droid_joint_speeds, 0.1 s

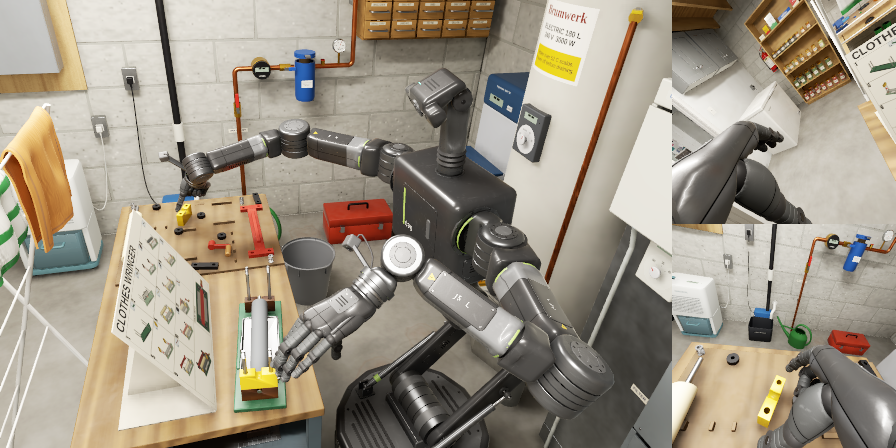R joints 97 53 -101 63 52 -88 138, 592 -581 99, 40 -19 -90, -45 -90 0, 61, tips 15 -5 124, 15 98 125, 6 44 74, -10 40 66, -21 39 60. L joints 93 72 -62 124 54 -83 59, 496 329 272, 34 7 -94, -92 -18 -34, 96, tips 15 12 123, 21 -106 124, 4 -106 125, -13 -107 122, -28 -104 102. Torso joints 244. Base. Camera 682 844 881, -34 -77 -54, -92 38 3

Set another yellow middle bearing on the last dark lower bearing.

[-0.05, -0.03, 0.03, -0.22, -0.01, 0.07, -0.05, 0.37, 0.000, 0.000, 0.000, 0.000, 0.000, 0.000, 0.000, 0.000, 0.000, 0.000, 0.000, 0.000, 0.000, 0.000, 0.000, 0.00, 0.00, 0.00, 0.00, 0.00, 0.00, 0.00, 0.00, 0.000, 0.000, 0.000, 0.000, 0.000, 0.000, 0.000, 0.000, 0.000, 0.000, 0.000, 0.000, 0.000, 0.000, 0.000, 0.000, 0.000, 0.000, 0.00]
